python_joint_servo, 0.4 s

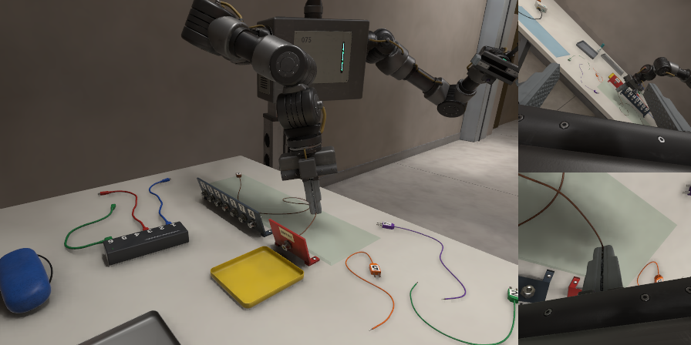R joints 99 31 -119 80 -54 10 -11, 640 -273 52, 16 15 -98, 45 87 20, 1. L joints 20 52 11 122 -53 8 -78, 534 303 307, 65 -76 -7, -66 -61 44, 110. Torso joints 688. Base. Camera 1215 -590 363, -89 30 -34, 32 95 0
right.servo_j([1.726, 0.549, -2.078, 1.391, -0.951, 0.173, -0.197])
right.gripper.move(0.001)
left.servo_j([0.353, 0.912, 0.197, 2.124, -0.929, 0.131, -1.366])
left.gripper.move(0.110)
torso.move(0.688)
base.move(0.000, 0.000, 0.000)

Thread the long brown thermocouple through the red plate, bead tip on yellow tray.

right.servo_j([1.687, 0.620, -2.047, 1.414, -0.866, 0.078, -0.151])
right.gripper.move(0.000)
left.servo_j([0.351, 0.912, 0.198, 2.122, -0.929, 0.133, -1.368])
